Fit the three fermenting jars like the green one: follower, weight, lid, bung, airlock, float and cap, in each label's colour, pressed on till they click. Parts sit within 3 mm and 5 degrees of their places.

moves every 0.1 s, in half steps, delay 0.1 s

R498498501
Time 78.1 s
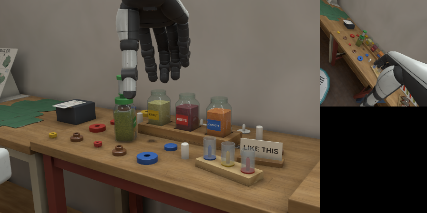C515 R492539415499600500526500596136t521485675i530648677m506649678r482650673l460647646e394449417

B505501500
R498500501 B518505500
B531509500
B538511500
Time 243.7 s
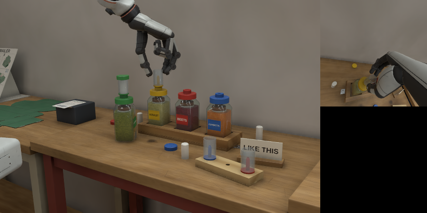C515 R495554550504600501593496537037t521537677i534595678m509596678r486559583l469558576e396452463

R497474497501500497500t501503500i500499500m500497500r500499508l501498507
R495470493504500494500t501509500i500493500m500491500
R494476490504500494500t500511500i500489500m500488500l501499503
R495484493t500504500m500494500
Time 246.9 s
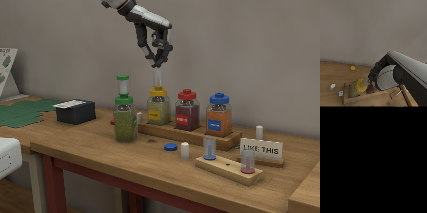C515 R494547549508600503592491538000t523560676i532572677m512571677r486559582l469558575e393451459

Rt499480502i502516501m500519502r500500506l500498507
Ri500511501m500514502r500501505
Rr500500503l500500502
hold
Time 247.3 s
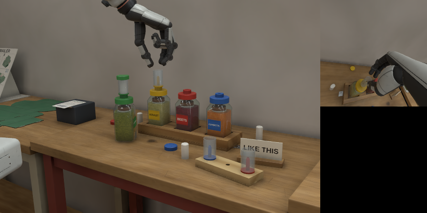C515 R494546549508600503592491538025t521543676i534590678m509590678r486558591l469555583e393451459

R500498494t500499500i500501500m500501500r500499502l501500501
R509492475500494500500t500494500i500507500m500506500
R521488451500486500500t500494500
R534500424498484501500
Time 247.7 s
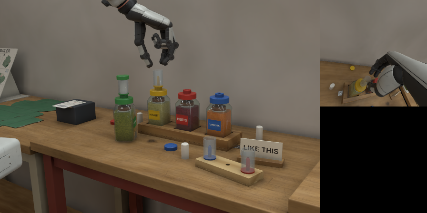C515 R495546547508600503592491539031t521541677i533593678m509593678r486557594l470555584e392450458

R540518411499484503500
R541530408499486503500
R540530411500486500500
R537532414500486500500
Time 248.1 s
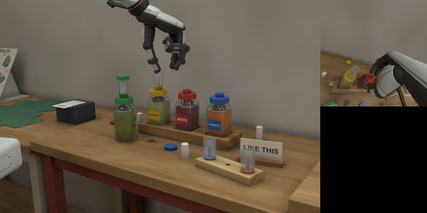C515 R503549529506600503586493550041t521536677i533598678m509597678r486557594l470555585e393450452

R537534416498488501500
R538540413498488501500
R540542413498488501500
R541544408498486501500
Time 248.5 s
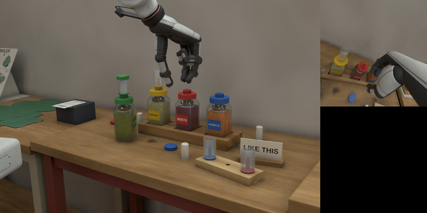C515 R512557511505600504581494559041t521536677i533598678m509597678r486557594l470555585e397450450

R540544411498486501500
R540546411498486501500
R538548413497486499500
R537552414497486499500
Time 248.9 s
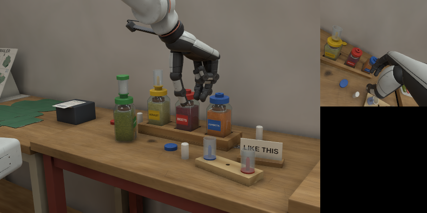C515 R520566491503600504574495567041t521536677i533598678m509597678r486557594l470555585e408453447

R534554419498486501500
R527550439498488501500
R516544464498490501500
R505528485497494499500
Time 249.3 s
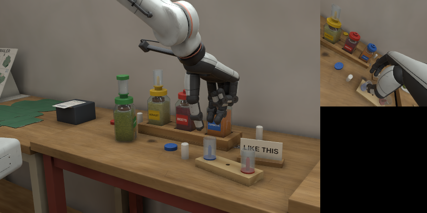C515 R528578474502600504567496574041t521536677i533598678m509597678r486557594l470555585e421460442

R500510496
hold
hold
R498498501500500500500
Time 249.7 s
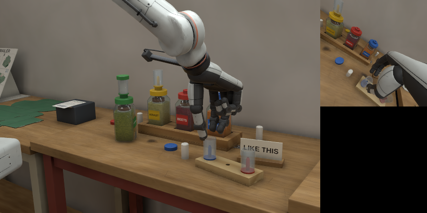C515 R529582472502600503565496576041t521536677i533598678m509597678r486557594l470555585e423461441

hold
R498502501
R498516501
R498530501
R498530501
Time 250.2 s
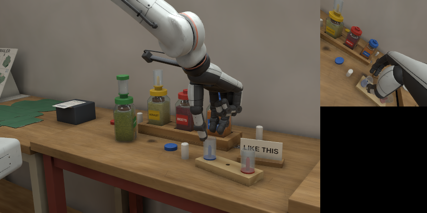C515 R529584472502600503565496576041t521536677i533598678m509597678r486557594l470555585e424462441

R498520501
R497510499
hold
hold
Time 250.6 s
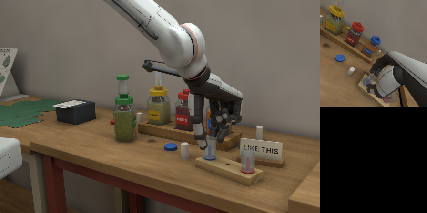C515 R529589472502600503565496576041t521536677i533598678m509597678r486557594l470555585e427464441

Rt500505500i500497500m500497500
Rt500506500i500491500m500492500
Rt500506500i500495500m500496500
Rt500505500i500495500m500495500
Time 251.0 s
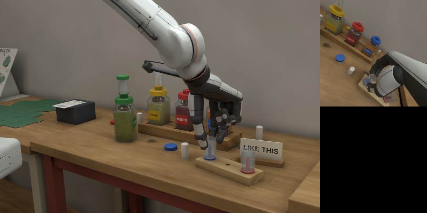C515 R529589472502600503565496576031t521540677i533593678m509592678r486557594l470555585e427464441

Rt500500499i500499500m500501500
R498498501t500504499i500496499m500498500r500500499l500500499
Rt501507498i500495499m500497499r500500496l501500496
hold
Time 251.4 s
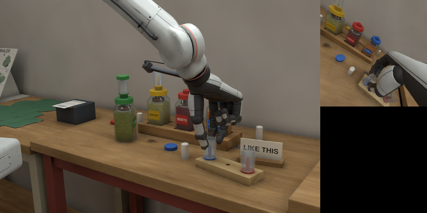C515 R529589472502600503565496576028t521542676i534591678m509591678r486557593l470555584e427464441

R498496501t501508498i499495499m500496499r500500496l501501496
R498488501t501508498i499494498r500500496l501501496
R498480501r500500496
R498478501t501509498r499501496l500501497
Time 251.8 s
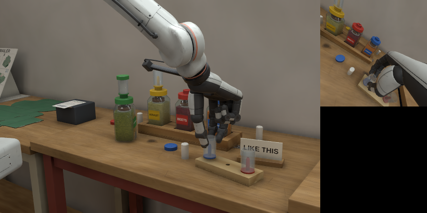C515 R529587472502600503565496576026t521543676i534590678m509589678r487557588l471556579e426463441

R498478501r499501496l500501497
R498478501r499501496l500501497
R498474501t501510498r500501496l500501497
R499458507500496500500m500496499l500501497
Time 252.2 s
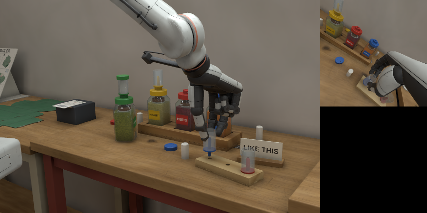C515 R529583472502600503565496576026t521542676i534590678m509589678r486557583l470558575e424462441

R502440516500490500500i499494499r500502498l500501498
R508424536500486500500t501511497l500501499
R513416553501482502500i499493498m499496498r499502499
R517418564499480503500r499502499
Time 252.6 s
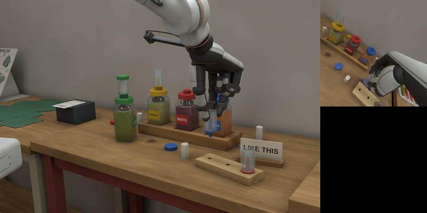C515 R531569478503600503558496581026t521543676i534590678m509589678r486559580l469559573e421460442

R521422573500480500500
R521428578500480500500
R520432582500478500500
R522438588502476499500
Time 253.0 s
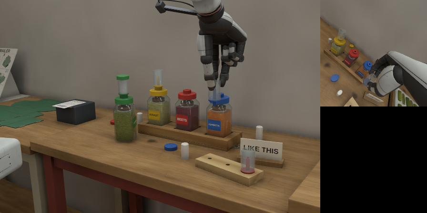C515 R536553494501600502545497589025t521543676i534590678m508589677r485560580l469559572e424462447

R522452588502476499500
R522476582502476499500
R518500571502476499500
R509520539502484499500
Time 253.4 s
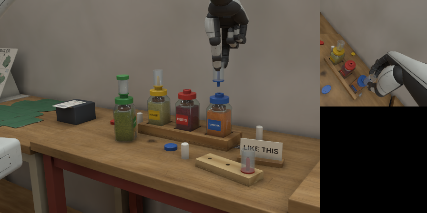C515 R541545513501600502527497596025t521543676i534590678m508589677r485560580l469559572e434471454

R503526512
R499514498
R499502496502500499500
hold
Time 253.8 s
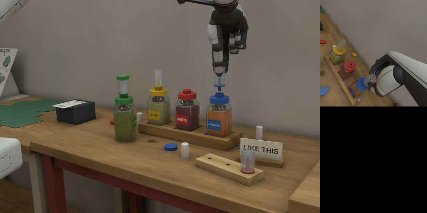C515 R542549516501600503522497597025t521543676i534590678m508589677r485560580l469559572e439476456

R497498499
hold
hold
R496498500
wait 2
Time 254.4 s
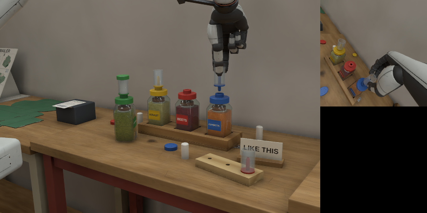C515 R542549516501600503522497597025t521543676i534590678m508589677r485560580l469559572e439476456

hold
R497502499501500502500
R499506498503500501500
R499512498503500501500
R497516499
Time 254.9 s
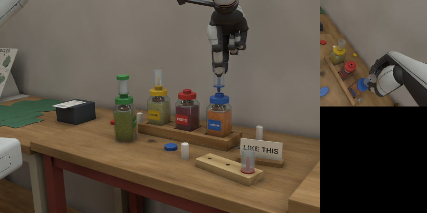C515 R542550516500600504522496597025t521543676i534590678m508589677r485560580l469559572e439476456

R497518499
R497516499
R497508499
hold
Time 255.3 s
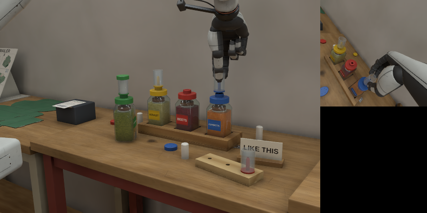C515 R542554516500600505522496597025t521543676i534590678m508589677r485560580l469559572e440477456

hold
Rt501509498i499495499m500497499
Rt500503500i500498500m500499500
Rt500499500i500501500m500501500
Rt500499500i500501500m500501500
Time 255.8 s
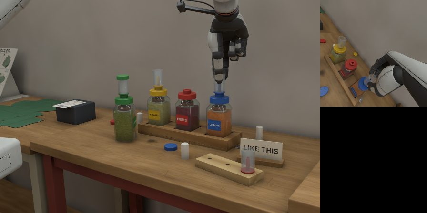C515 R542554516500600505522496597026t521542677i534590678m508589677r485560580l469559572e440477456

Rt500498500i500502500m500502500
Rt500498500i500503500m500503500
Rt500496500i500504500m500504500
Rt500497500m500504500r500499502l500499502
Rl501497504
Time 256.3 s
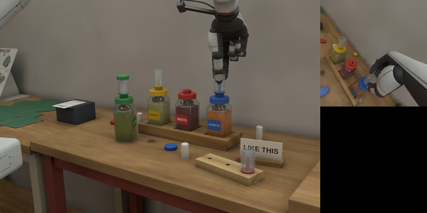C515 R542554516500600505522496597033t521539677i534594678m508593677r485560580l469559572e440477456

Rm500502500r500498509l501497508
R497496499r500499506l501499505
R497486499r500499504l501499503
R497474499504500499500t500503500i499497500m500498500r500499507l501499505
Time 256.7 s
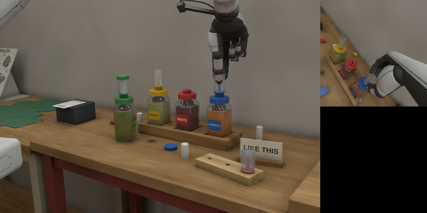C515 R542554516500600505522496597037t521537676i534595678m508596677r486558587l469556579e440477456

R496468495506500498500t501509500i499491500m500492500l501499505
R494470490507500495500t500511500i500489500m500489500
R495482493t500504500i500494500
Rt500503500i500496500
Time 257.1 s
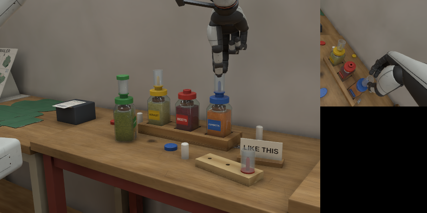C515 R542549516502600508522492597023t521545677i533588678m508589678r486557594l470555584e438474455

Rt500503499i500497499m501500500r500500499
R497498499t501513497i499493498m500496498r500500497l500501497
Rt500503500i500495500m500496500r500499500l501500500
Rt500501501r500500501l500500501
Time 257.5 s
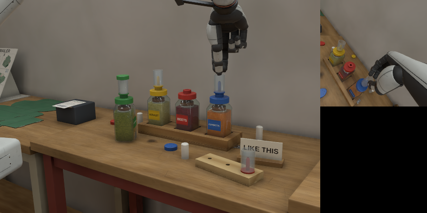C515 R542548515502600508522491597012t521550676i533582677m509585677r486557593l470555584e437474455

Rt499498502i501498501m500498502
Rt500502501i500495500m500496501
Rt500504500i500495500m500496500
Rt500506500i500495500m500494500
